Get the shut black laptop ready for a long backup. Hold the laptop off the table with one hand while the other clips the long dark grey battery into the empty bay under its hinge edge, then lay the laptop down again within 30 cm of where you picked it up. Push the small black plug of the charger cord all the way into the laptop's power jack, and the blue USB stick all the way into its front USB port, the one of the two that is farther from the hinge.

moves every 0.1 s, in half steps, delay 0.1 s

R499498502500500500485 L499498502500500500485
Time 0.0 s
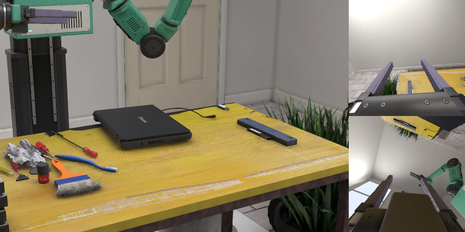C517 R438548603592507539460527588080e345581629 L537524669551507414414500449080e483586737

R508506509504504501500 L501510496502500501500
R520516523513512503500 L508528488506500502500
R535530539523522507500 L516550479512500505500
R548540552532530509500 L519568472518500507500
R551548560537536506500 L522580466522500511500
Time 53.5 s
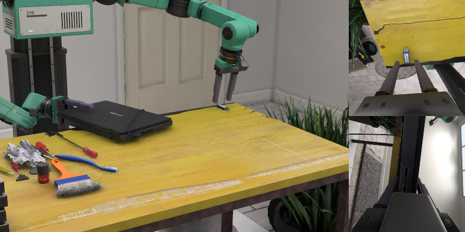C517 R440627651585499448499400501049e330591664 L541626688488597521413500450042e507551732

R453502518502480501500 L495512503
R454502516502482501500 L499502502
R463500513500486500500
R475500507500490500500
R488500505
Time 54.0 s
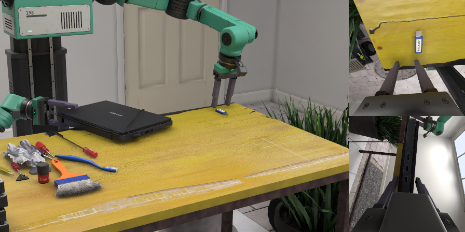C517 R428628655593501462501400500049e321583655 L541629689488597521413500450042e507552732

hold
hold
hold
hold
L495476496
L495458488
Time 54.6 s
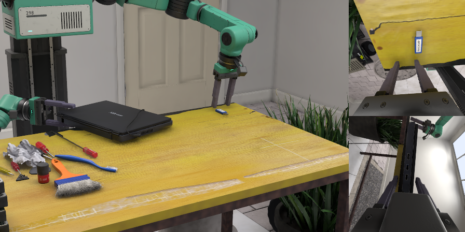C517 R427628656593501464501400500049e320582655 L541629689488597521413500450042e507552732

L493466462
L493486438
L491506440500502500500
L491518458
R499498502 L492524482
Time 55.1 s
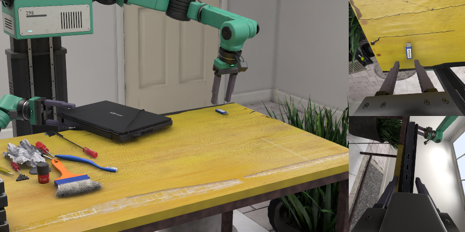C517 R427629655593501464501400500049e320582655 L539624678488597521413500451042e507553724

L496524499
L496516505
L497504503
hold
hold
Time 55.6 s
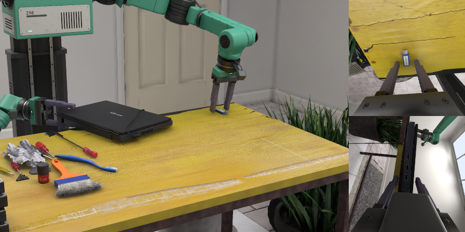C517 R427628656593501464501400500049e320582655 L538629676488597521413500451042e507555722

hold
hold
L499498502
hold
hold
R499496502 L500502503
R499494502 L500504503
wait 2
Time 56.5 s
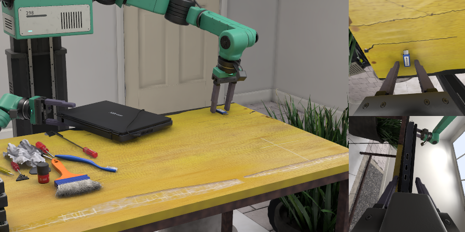C517 R427628656593501464501400500049e320582654 L539630676488597521413500451042e507555722

hold
R497498500498498499460 L500498500500500500460
R497498500498498499460 L500498500500500500460
R500498500500500500460 L497498500500500500460
R500500500500500500474 L497498500500500500482
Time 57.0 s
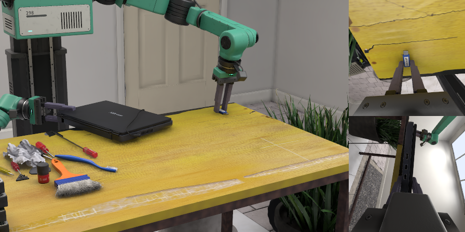C517 R427628655594500465500400500026e320582654 L539630676488597521413500451017e507556721

L499498502
hold
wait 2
R500494500502502501500 L499488502
R504484498503504503500 L499468502
R517480496500510503500 L489448504
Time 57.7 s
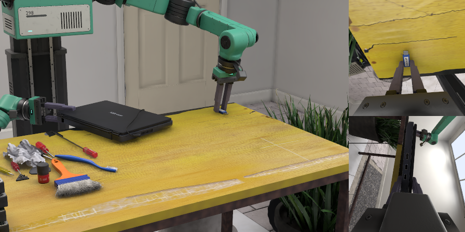C517 R427627656594500465500400500027e320582654 L539629676488597521413500451017e507555722

R535486490500516500500 L472436508
R546490487498520499500 L448444511
R550492485497522497500 L422462514
R549494487497520497500 L405478515
R547494488498518496500 L398484517
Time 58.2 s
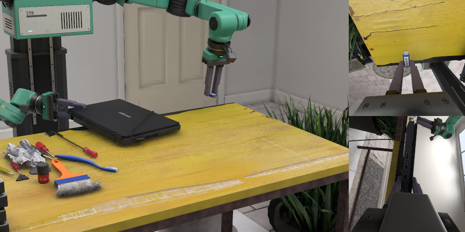C517 R437625653588502452502400499027e325588662 L529616678489597521413501451017e507549731

R539500492498516496500 L396486516500498503500
R524508494497510497500 L396486516
R511510496497506497500 L395486515
L395488515
L394496512499498502500
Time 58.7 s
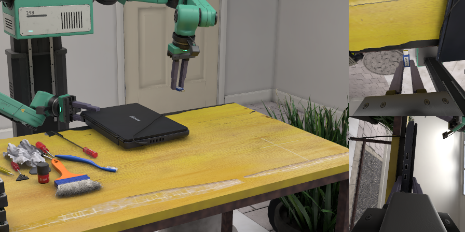C517 R446627651581499442500400501026e335595669 L502613681489597520413501451017e506544740

L396502507
L397508503
L395514499
L396516497
L399516497500498500500
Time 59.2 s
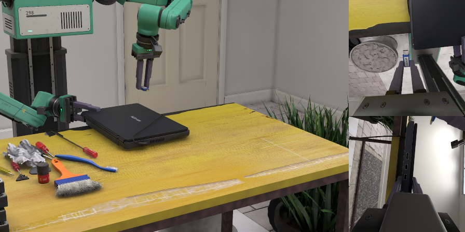C517 R446627651581499442500400501026e336595669 L474614683489597520413500450017e506548738

L400520496
L402524491e488558434
L410532485
L426542475
L446544471
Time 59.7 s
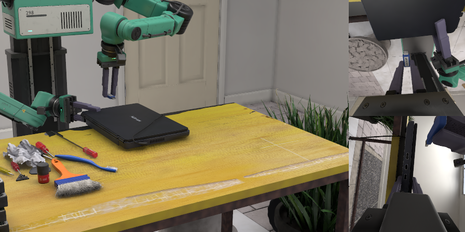C517 R446627651581499442500400501026e336595669 L448621681489597520414501449017e504564721

L464538474497498500500
L482526484
L494510492
hold
hold
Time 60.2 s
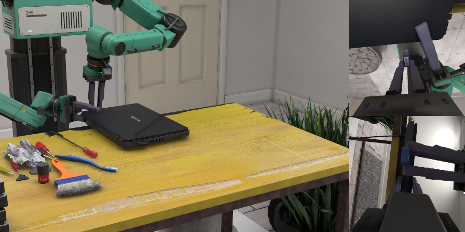C517 R446627651581499442500400501026e336595669 L440629675489597520414500449017e499572713

hold
L505498491
L510496482501498498500
L513494479
L513496482
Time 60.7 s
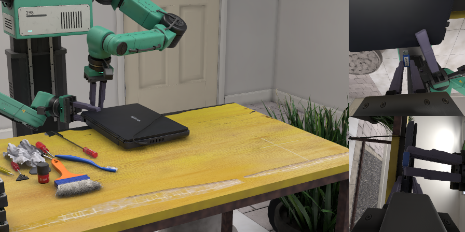C517 R446627651581499442500400501026e336595669 L442629672489597520415501448017e499571712

L506498490
hold
hold
L499498502
hold
L501498498
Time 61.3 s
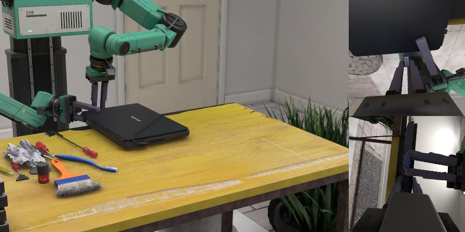C517 R446627651581499442500400501026e336595669 L443629670489597520415501448017e499571711

L503498497
L502498494
L502498494
L502498494
L504498493
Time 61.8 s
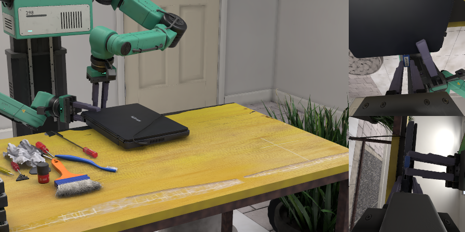C517 R446627651581499442500400501026e336595669 L444628669489597520415501448017e499571710

hold
L501498496498498499500
hold
hold
R496500505 L504498493
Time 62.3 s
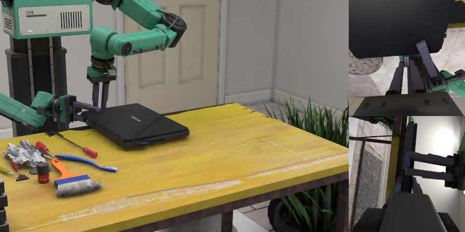C517 R446627651581500442500400501026e336595669 L444628669488597520415501447017e499571710

R495500506 L508498488
R493500508 L507498485
R492500512 L510498482
R491500513 L511500481
R490500518 L513500479
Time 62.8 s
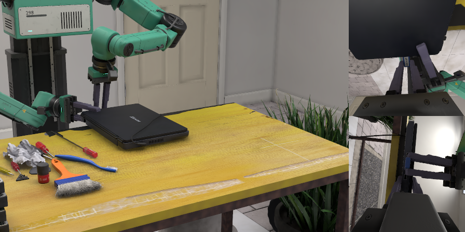C517 R446627650580499440500400501026e336595669 L445628667488597522415501448017e498571709

L509498484
hold
L509500484
hold
R493500515 L506500490
R494500510 L502500494
R495500509 L500500500
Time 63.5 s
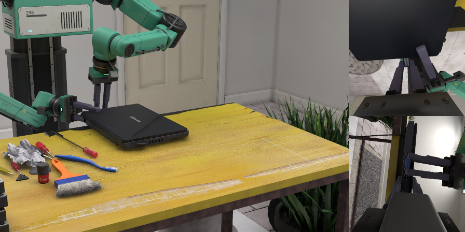C517 R446627650580499440500400501026e336595669 L445628667487597522414501448017e498571709

R498500506 L496500505
L496498507
hold
R497500503
hold
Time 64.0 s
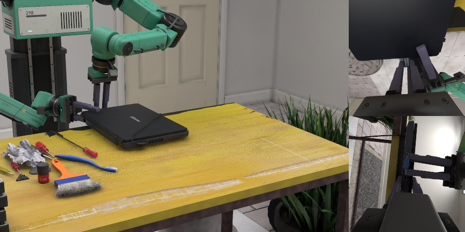C517 R446627651581500441500400501026e336595669 L445628667489597519415501447017e499571710

R499496502500500500500
hold
hold
L497498503
R499496502
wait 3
R499496502500500500529 L497498503500500500523
R499498502
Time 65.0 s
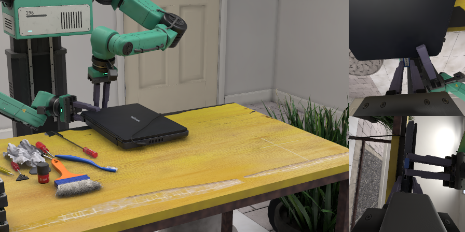C517 R446627651581500441500400501026e336595669 L445628667489597520415501447017e499571710

hold
L499498502
hold
L501488498
L502470494
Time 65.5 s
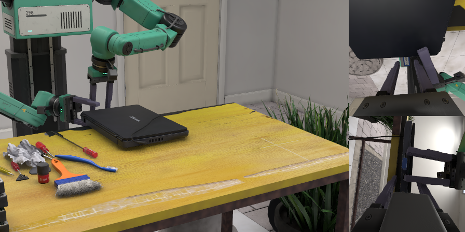C517 R446627651581500441500400500055e336595669 L445628668489597520415501447040e499571710

R491500508 L505452491
R478502516500498500500 L510442488
R468502522 L528440490
R461500527500500500500 L552440492e525458511
R460498531 L571442495e530446523
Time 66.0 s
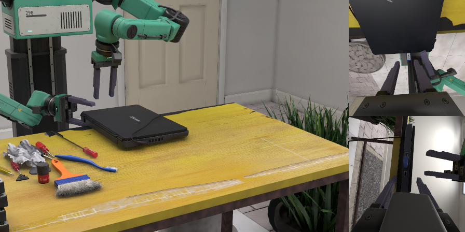C517 R441627654581500441500400500055e333593669 L450614665489597519415501447040e501567708

R460498531 L579444494
R465498525498502499500 L575450496
R472498520 L565456495e517462526
R481498513 L551466496e512464516
L535476499
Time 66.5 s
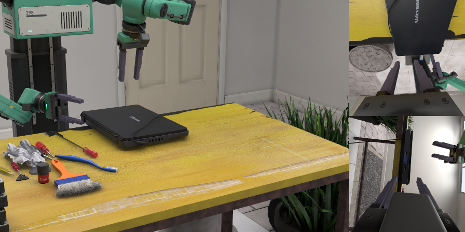C517 R432627661581500441500400501055e327590671 L469601663488597519415500447040e507554715

L520486499
hold
hold
hold
hold
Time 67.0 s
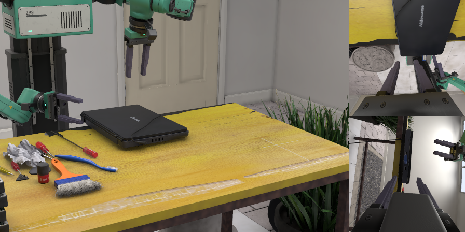C517 R431627661580499441500400501055e327590671 L473599663489597520415501447040e508551716

hold
L499500502
hold
hold
hold
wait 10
